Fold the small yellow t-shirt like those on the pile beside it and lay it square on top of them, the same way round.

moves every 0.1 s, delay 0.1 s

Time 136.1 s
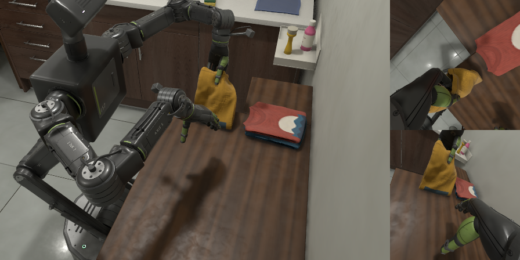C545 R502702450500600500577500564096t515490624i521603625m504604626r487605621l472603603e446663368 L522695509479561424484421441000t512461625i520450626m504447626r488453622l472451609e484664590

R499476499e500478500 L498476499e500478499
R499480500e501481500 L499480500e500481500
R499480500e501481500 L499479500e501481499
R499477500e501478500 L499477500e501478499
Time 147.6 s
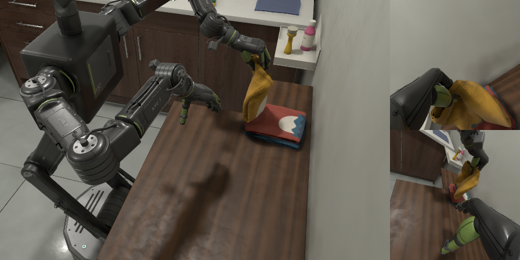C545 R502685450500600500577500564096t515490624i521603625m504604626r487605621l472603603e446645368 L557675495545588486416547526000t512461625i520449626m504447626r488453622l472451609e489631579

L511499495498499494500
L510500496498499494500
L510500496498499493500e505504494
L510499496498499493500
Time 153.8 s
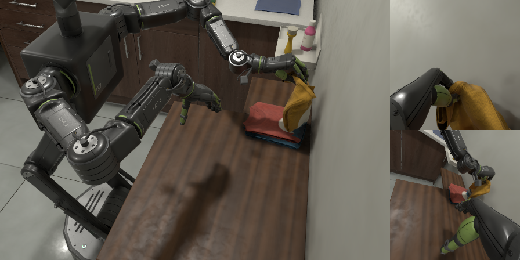C545 R502685450500600500577500564096t515490624i521603625m504604626r487605621l472603603e446645368 L591677483580557481444582513000t512461625i520449626m504447627r488453622l472451609e502649560

L508499496500497500500e504502487
L508499497e504501487
L508499497500498499500e503501488
L508498497500497499500e503504488
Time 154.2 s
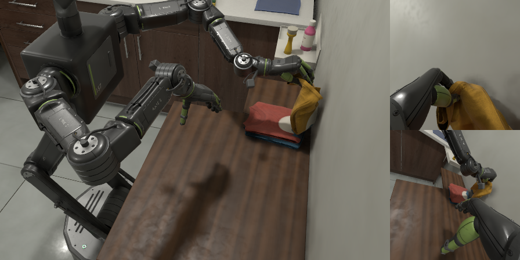C545 R502685450500600500577500564096t515490624i521603625m504604626r487605621l472603603e446645368 L595678482580557484444582511000t512461625i520449626m504447627r488453622l472451609e503649555

L508499496500497500500e503504487
L508500497500497500500e503504487
L504499498e502502491
hold
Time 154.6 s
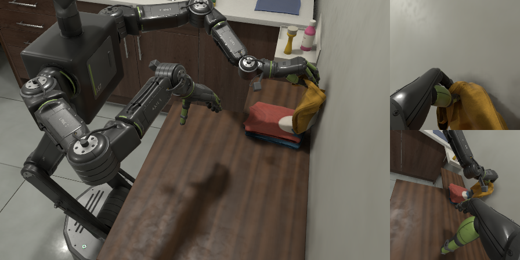C545 R502685450500600500577500564096t515490624i521603625m504604626r487605621l472603603e446645368 L599678480581557487443582509000t512461625i520449626m504447627r488453622l472451609e504651551

hold
hold
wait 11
L498501501
L496504501
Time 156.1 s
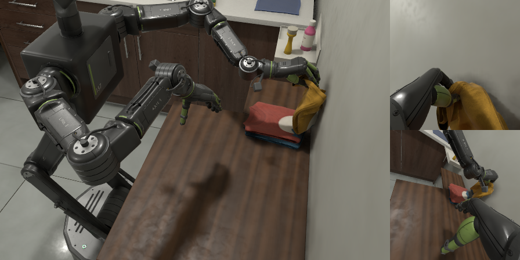C545 R502685450500600500577500564096t515490624i521603625m504604626r487605621l472603603e446645368 L599678480581557487444582509000t512461625i520449626m504447627r488453622l472451609e504651551

L496506501500501500500
L496506500
L496506501500501500500
L495505501
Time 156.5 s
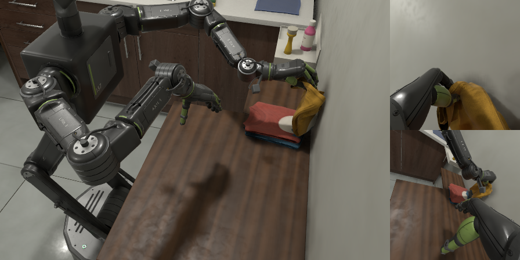C545 R502685450500600500577500564096t515490624i521603625m504604626r487605621l472603603e446645368 L598681480581557486444582510000t512461625i520449626m504447627r488453622l472451609e504652552

L493505502500501500500
L490505503500502500500
L489506504
L489506504500502500500
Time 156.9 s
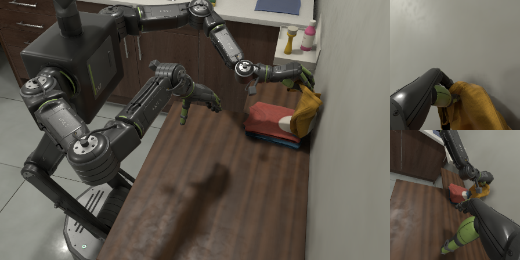C545 R502685450500600500577500564096t515490624i521603625m504604626r487605621l472603603e446645368 L595684481580557484444582511000t512461625i520449626m504447627r488453622l472451609e503654555

L489506504e498501506
L490506504500502500500e499501505
L490506504e498503506
L489507503500502500500e498504506
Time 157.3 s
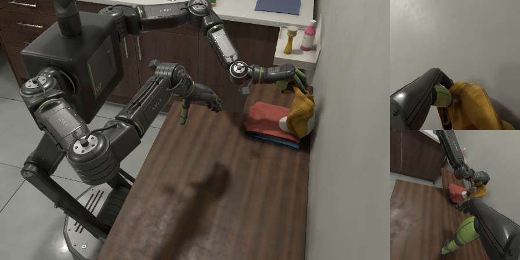C545 R502685450500600500577500564096t515490624i521603625m504604626r487605621l472603603e446645368 L591687483580557482444582512000t512461625i520449626m504447627r488453622l472451609e503655559

L490507503e499504504
L491507504
L490508504500501500500
L490507504
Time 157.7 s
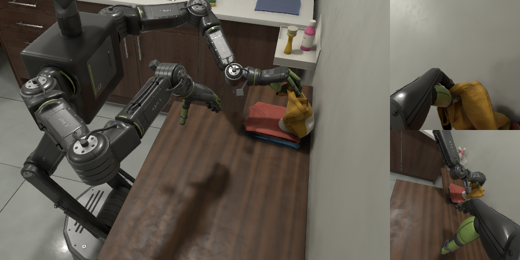C545 R502685450500600500577500564096t515490624i521603625m504604626r487605621l472603603e446645368 L587691484580557481444582513000t512461625i520449626m504447627r488453622l472451609e502656561

L490508504500501500500
L490508504500501500500
L490508503500501500500
L491508503500501500500
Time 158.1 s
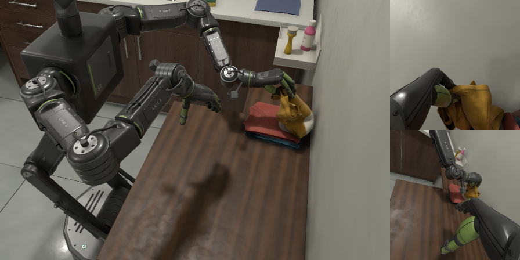C545 R502685450500600500577500564096t515490624i521603625m504604626r487605621l472603603e446645368 L583695486579557480444582514000t512461625i520449626m504447627r488453622l472451609e501658564

L490508504
L491507504500501500500
L494504502e500500500
hold
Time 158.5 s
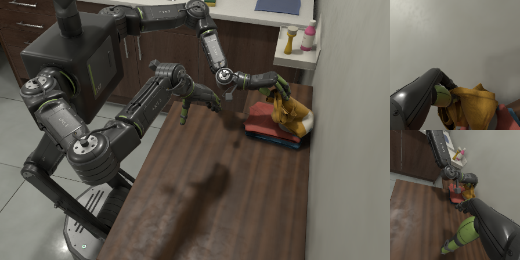C545 R502685450500600500577500564096t515490624i521603625m504604626r487605621l472603603e446645368 L579699488579557479445582515000t512461625i520449626m504447627r488453622l472451609e500660566

hold
hold
hold
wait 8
L495501502499503499500
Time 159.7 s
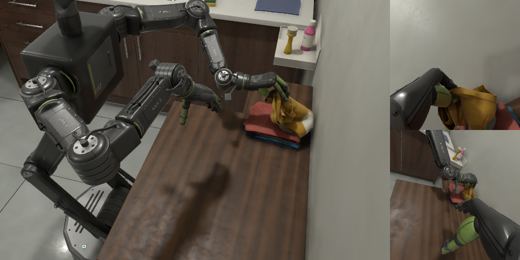C545 R502685450500600500577500564096t515490624i521603625m504604626r487605621l472603603e446645368 L579699488579557479445582515000t512461625i520449626m504447627r488453622l472451609e500659566

L492504504499506498500
L491506505499507497500
L490506504499507498500
L490505504499507498500
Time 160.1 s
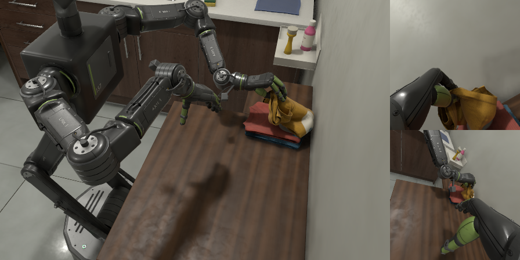C545 R502685450500600500577500564096t515490624i521603625m504604626r487605621l472603603e446645368 L576701489579555471448584518000t512461625i520449626m504447627r488453622l472451609e498662570

L490505503499507498500
L491505504499507498500
L491505504499507498500
L491505504499507498500
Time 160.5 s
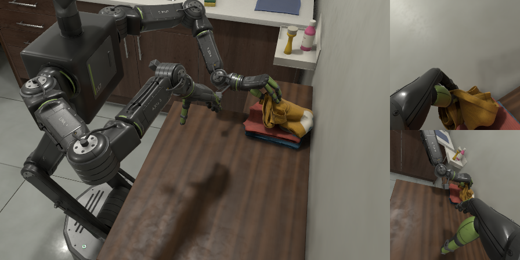C545 R502685450500600500577500564096t515490624i521603625m504604626r487605621l472603603e446645368 L572704490577552463453585522000t512461625i520449626m504447627r488453622l472451609e495664575

L490505504499507498500
L491505504499507498500e497500505
L492505503499506499500e498500503
L492504503499506499500
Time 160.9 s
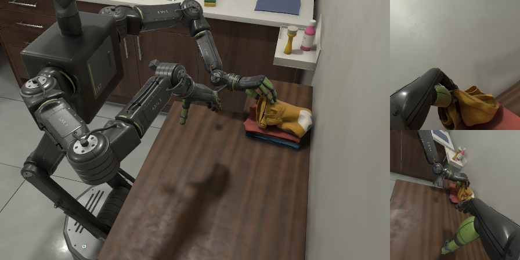C545 R502685450500600500577500564096t515490624i521603625m504604626r487605621l472603603e446645368 L569707492574549454458587526000t512461625i520449626m504447627r488453622l472451609e493665578

L492505504500506499500
L492505504500506499500
L492505503499506499500
L492504503499506499500
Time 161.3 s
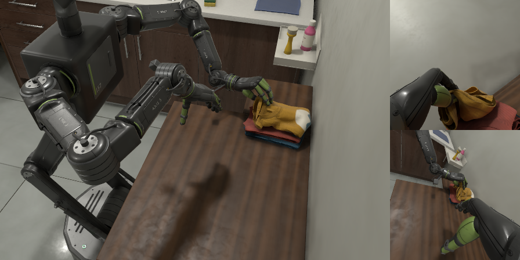C545 R502685450500600500577500564096t515490624i521603625m504604626r487605621l472603603e446645368 L566709493570548447461588529000t512461625i520449626m504447627r488453622l472451609e492666580

L492504503500506500500
L492504503500506500500
L493504503499505499500
L495503502499503499500
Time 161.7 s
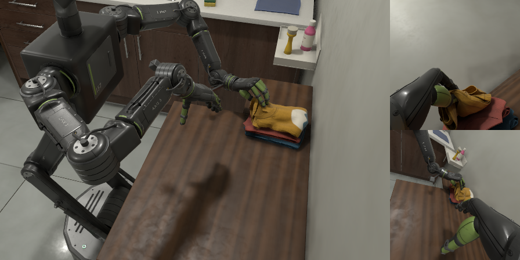C545 R502685450500600500577500564096t515490624i521603625m504604626r487605621l472603603e446645368 L563712494565547441465588531000t512461625i520449626m504447627r488453622l472451609e490666582

hold
hold
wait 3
L498498499
hold
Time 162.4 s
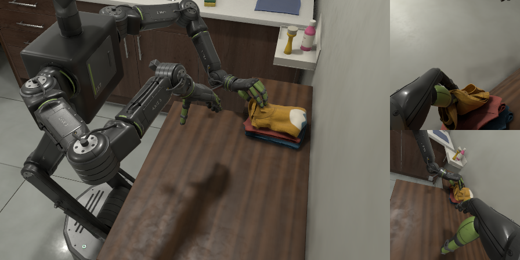C545 R502685450500600500577500564096t515490624i521603625m504604626r487605621l472603603e446645368 L562713495565547439466589531000t512461625i520449626m504447627r488453622l472451609e490667582

L499498499
hold
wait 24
R506505504502503495500t500509501i500494501m500494500r500493500l501495503
R513511508505505490500t500514501i500489501m500489500r500488500l501491504
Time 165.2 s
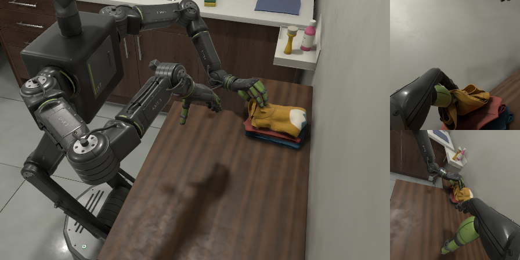C545 R503685450501600500577499564096t515490624i521603625m504604626r487605621l472603603e446646368 L562712494565547439466589531000t512461625i520449626m504447627r488453622l472451609e490667582

R515513509506505489500i500491500m500489500r500488500l501491504
R515513508506505489500t500509499i501495498m500489499r500488500l500493503
R514513509506505488500t499510500i501494499m500489500r500488500l500488502
R514513509506506488500t500512500i500490500m500488500r500488500l500491502
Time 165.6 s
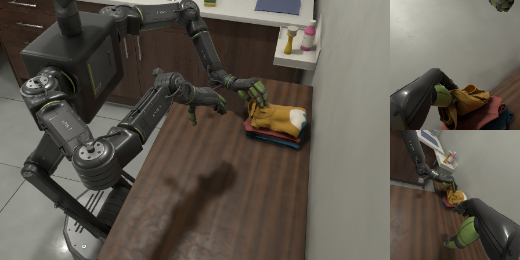C545 R511692455518598508580481557070t515506624i521591625m504590625r487589622l472592608e448654368 L562712494565547440466588531000t512461625i520449626m504447626r488453622l472451609e490667582

R515513509506506488500t500510500i500488500m500488500r500494500l500494500
R516513509506505488500t500503500i500490500m500495500r500495500l500495500
R515513509506505488500t500502500i500496500m500496500r500496500
R515513509506505488500m500499500l500496500
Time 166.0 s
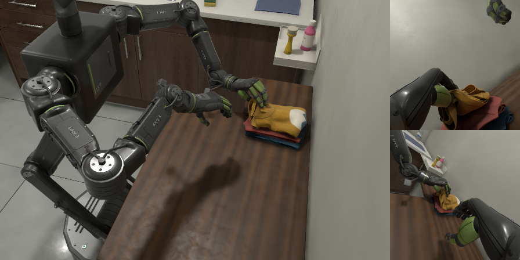C545 R518698459535592515579462548048t515515625i521578626m504578625r487579622l473581609e449666371 L562712494565547439466589531000t512461625i520449626m504447626r488453622l472451609e490667582

R516513509506506488500t501512498i500495499m500496499
R516513509506506488500t500504499i500496499m500498499
R515513509506505488500t500499500i500499500m499500500
R515513508505505488500m500501501
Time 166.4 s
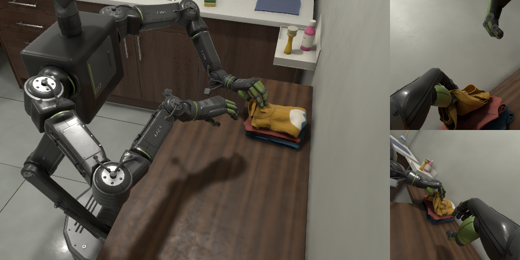C545 R526704464552583519575445537038t516522624i521574625m504575625r487577622l473579609e449682377 L562712494565547439466589531000t512461625i520449626m504447626r488453622l472451609e490667582

R515513509505506488500
R515514509506506488500
R516513509506505488500e494535523
R516513509506505488500e493533525
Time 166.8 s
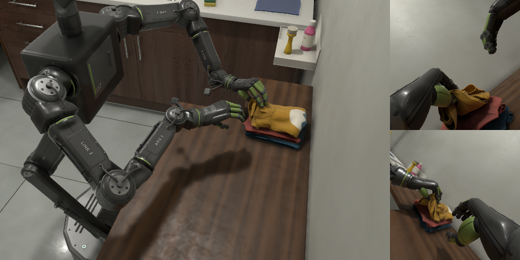C545 R534710468567571521567430526043t515518624i521576625m504576626r487577622l473579609e447698386 L562712494565547439466589531000t512461625i520449626m504447626r488453622l472451609e490667582

R515513509506506488500e491533529
R514513508505505489500
R508508505503503493500
hold
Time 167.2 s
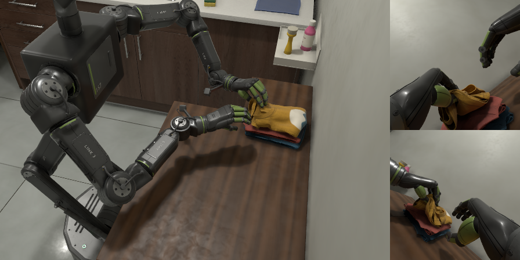C545 R541716472578559521556419515043t515518624i521576625m504576626r487577622l473579609e444710397 L562712495565546439466589531000t512461625i520449626m504447626r488453622l472451609e490667582

hold
hold
hold
hold
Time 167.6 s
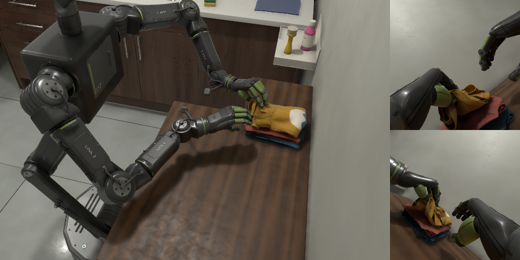C545 R541716472579557521556418515043t515518624i521576625m504576626r487577622l473579609e444710397 L562712494565547439466589531000t512461625i520449626m504447626r488453622l472451609e490667581

R500499501t500494500i500506500m500506500r500506500l500505500 L500495500501501500500
R501499502 L501492499
R501498502i500505500l500505500 L501490499500501500500
R500498502 L501490499
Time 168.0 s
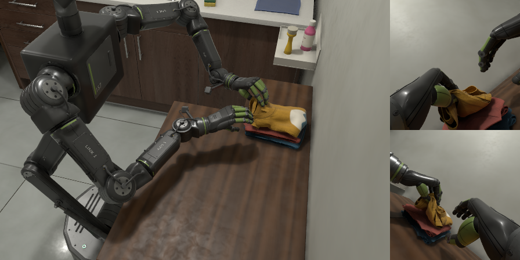C545 R542715473579557521556418515054t515512624i521581625m504582626r487582622l473584609e444710398 L563710494564547439466588532000t512461625i520449626m504447627r488453622l472451609e490665582

R500499502t500499500 L501490499500501500500
R501499502 L501490498500502500500
R501499503 L502491498
R501498503 L502491499
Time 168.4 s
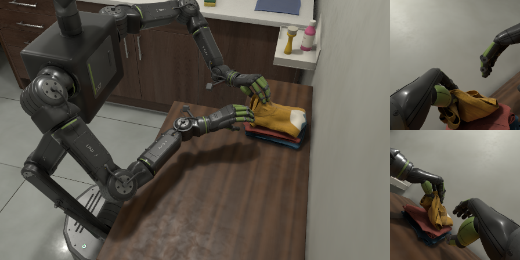C545 R543715475579557521556418515055t515512624i521582625m504582626r487583622l472585609e445710399 L564707494562547438466588533000t512461625i520449626m504447627r488453622l472451609e490664583

L500493499500501499500
hold
L498499499500500500500
hold
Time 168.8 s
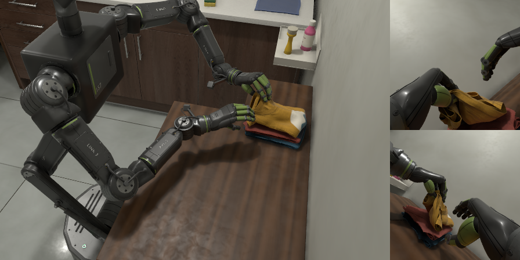C545 R543715475579557521556418515055t515512624i521582625m504582626r487583622l472585609e445710400 L564705494562547437467588533000t512461625i520449626m504447627r488453622l472451609e490663583

hold
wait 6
R506500491500496499500t500505500i500495500m500495500r500495500l500495500
R513500483501492499500
R516500479501491499500t500505500i500495500m500495500r500495500l500495500
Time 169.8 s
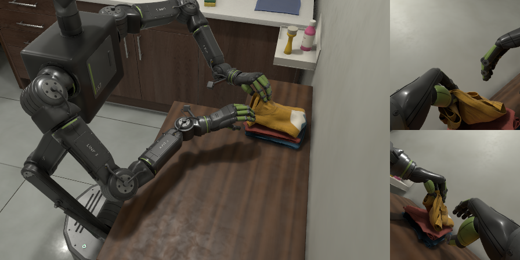C545 R545716473579557524554418517051t515514624i521580626m504580626r487580622l472582609e445709397 L564705494562547437467588533000t512461625i520449626m504447627r488453622l472451609e490663583

R516500479500491499500t500507499i500497499m500498499l500498500
R515500480500491499500t500501500i500499500m500499500
R515499481501491499500
R516500485501491499500
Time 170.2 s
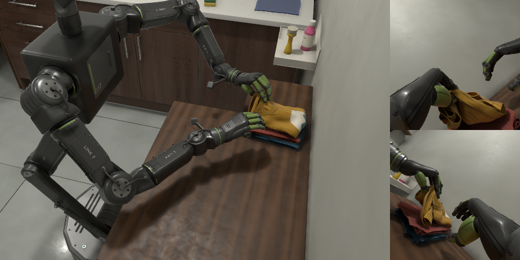C545 R553716465575556535551417524043t515519624i521576625m504576625r487577622l472579609e444709396 L564705494562547437467588533000t512461625i520449626m504447627r488453622l472451609e490663583

R517501489500492499500
R517503491500492499500
R516503491501492499500
R516502492501492499500
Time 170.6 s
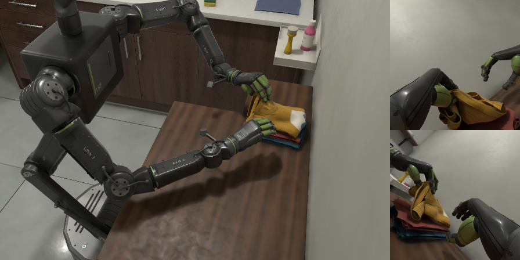C545 R561718460570555545546417530044t515517624i521576625m504576626r487577622l472579609e446714409 L564705494562547437467588533000t512461625i520449626m504447627r488453622l472451609e490663583

R517500492500492499500
R517500492500492499500
R516500492501492499500
R513500493501493500500
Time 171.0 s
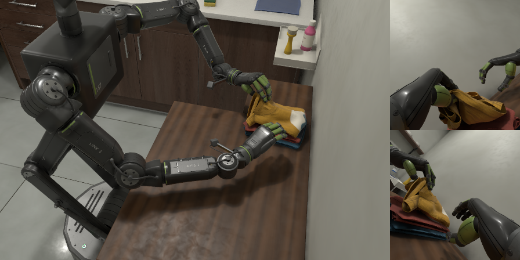C545 R568719457565554554541416534044t515517624i521576625m504576626r487577622l472579609e456706415 L564705494562547437467588533000t512461625i520449626m504447627r488453622l472451609e490663583

R510500495500495500500
R509500495500496500500
R505499496500497500500
hold
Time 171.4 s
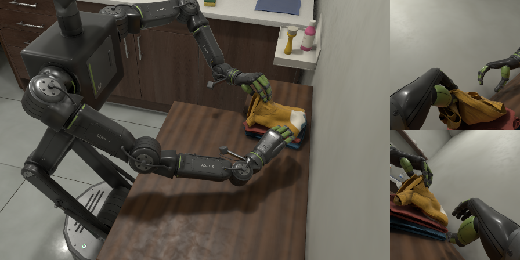C545 R574719455561553559538415537044t515517624i521576625m504576626r487577622l472579609e467691420 L564705494562547437467588533000t512461625i520449626m504447627r488453622l472451609e490663583

hold
R497499499500500500500
hold
hold
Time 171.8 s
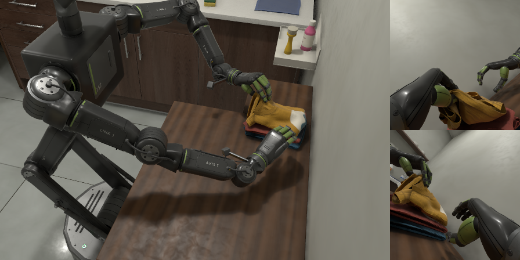C545 R574719455560553560538415537044t515517624i521576625m504576626r487577622l472579609e469689421 L564705494562547437467588533000t512461625i520449626m504447627r488453622l472451609e490663583

hold
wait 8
R497497499
hold
hold
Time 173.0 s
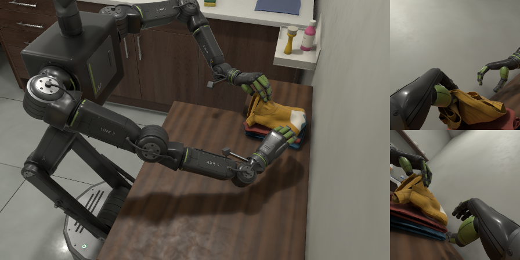C545 R574719455560553560538415537044t515517624i521576625m504576626r487577622l472579609e469688421 L564705494562547437467588533000t512461625i520449626m504447627r488453622l472451609e490663583

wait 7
R499498502500504500500
R500498506500508500500e480534492
R499498507500510500500e482528493
R499498508500510500500e488518497
